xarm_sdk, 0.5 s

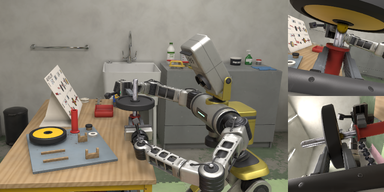R 426 -71 230, -8 100 0, 0 0 -100, 26. L 423 0 153, -6 -96 26, -100 6 0, 33. Base. Camera 711 1316 618, -23 -94 -26, -97 23 2
right.set_servo_cartesian([425.6, -70.9, 229.8, -90.3, -0.1, 4.4])
right.set_gripper_position(199)
left.set_servo_cartesian([423.0, 0.5, 153.2, 0.6, -75.1, 85.8])
left.set_gripper_position(253)
base.move(0.0, 0.0, 0.0)

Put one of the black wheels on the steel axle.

right.set_servo_cartesian([425.6, -71.2, 189.1, -90.1, -0.2, 4.5])
right.set_gripper_position(123)
left.set_servo_cartesian([422.7, 0.4, 153.8, 0.4, -75.0, 85.9])
left.set_gripper_position(10)
